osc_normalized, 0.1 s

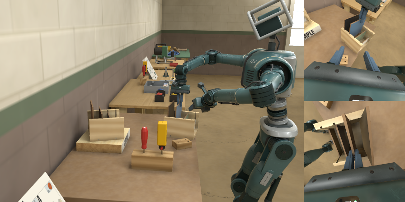R 504 -106 177, 1 7 -100, 99 -12 0, 5. L 393 136 227, 41 -74 -54, -88 -48 0, 60. Base. Camera 339 1734 680, 17 -95 -25, -98 -18 1

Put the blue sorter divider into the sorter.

[-0.002, 0.002, -0.059, 0.000, 0.000, 0.000, 1.00, 0.000, 0.000, 0.000, 0.000, 0.000, 0.000, -0.09, 0.000, 0.000, 0.000]
